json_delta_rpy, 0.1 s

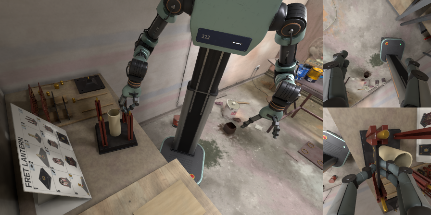R 348 -358 1036, 13 -18 -98, 57 -79 22, 2, tips 0 -9 145, 12 9 146, -12 10 146. L 269 287 1055, 0 0 -100, 0 -100 0, 126, tips 0 75 145, 12 -74 147, -12 -74 147. Base. Camera 966 -84 1669, -73 -12 -67, -26 96 11

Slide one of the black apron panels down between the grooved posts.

{"right": {"position": {"x": -0.1, "y": 0.1, "z": -9.2}, "rotation": {"roll": -1.6, "pitch": -1.5, "yaw": 0.0}, "grip": 0.00}}
